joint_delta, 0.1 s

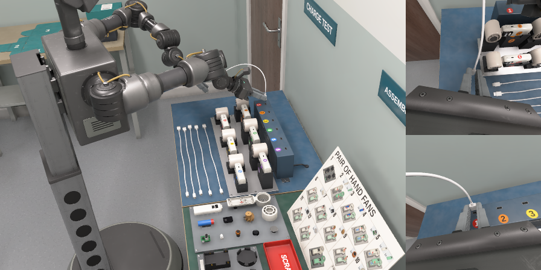R joints 89 -8 -118 61 -66 -46 2, 736 -60 144, 80 -28 -53, -33 -95 0, 15. L joints 89 36 -106 117 -49 -38 -58, 569 148 135, 57 -26 -78, -56 -82 -13, 10. Torso joints 746. Base. Camera -126 -1417 1105, 32 75 -58, 90 -44 -8

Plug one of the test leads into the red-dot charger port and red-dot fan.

R499501498497506501495485 L500499500500500500500490 B500500500
